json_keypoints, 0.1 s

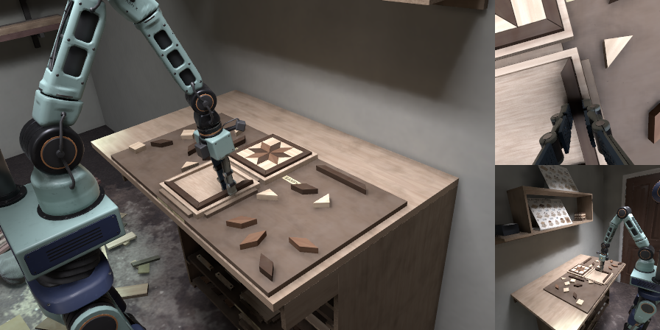R 428 -38 57, 15 -1 -99, -1 -100 1, 18. Base. Camera -132 -950 736, 49 71 -50, 78 -61 -10
{"arm": {"points": [410.2, -36.8, 175.7, 428.1, -18.5, 56.9, 427.7, -56.9, 57.1]}, "base": [0.0, 0.0, 0.000]}

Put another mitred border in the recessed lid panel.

{"arm": {"points": [410.9, -36.9, 175.1, 428.4, -22.6, 56.3, 428.0, -53.1, 56.5]}, "base": [0.0, 0.1, 0.000]}
